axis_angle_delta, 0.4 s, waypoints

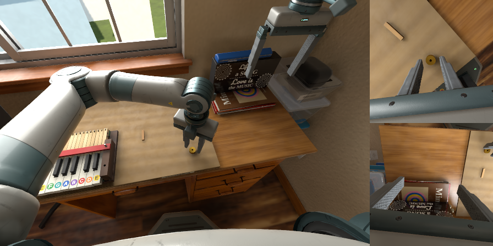R 527 -310 281, 0 0 -100, 0 100 0, 128. L 409 -62 51, 1 0 -100, -52 -86 0, 40. Base. Camera 130 -8 568, 61 -5 -79, -8 -100 0

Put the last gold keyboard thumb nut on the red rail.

right position: 0.0 0.0 0.0
left position: 0.1 0.2 -2.4; rotation: 0.17 0.99 -0.01 0.6
base: 0.0 0.0 0.0
